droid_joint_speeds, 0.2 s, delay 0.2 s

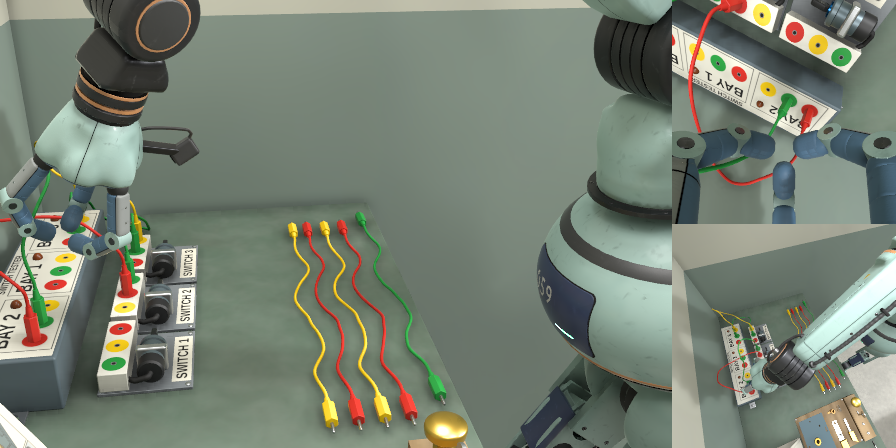R joints -11 31 92 -31 31 -48, 614 61 162, 40 -17 -90, 14 98 -12, 17, tips 0 -16 132, 14 8 133, -14 8 133. Torso joints 273. Base. Camera 455 749 483, -14 -90 -42, -99 15 0

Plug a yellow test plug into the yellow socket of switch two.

[-0.09, -0.45, 0.25, 0.09, 0.31, -0.01, 0.83, 0.000, -0.025, 0.000, 0.023, 0.011, -0.001, -0.022, 0.010, 0.002, 0.000, 0.000, 0.000, 0.00]
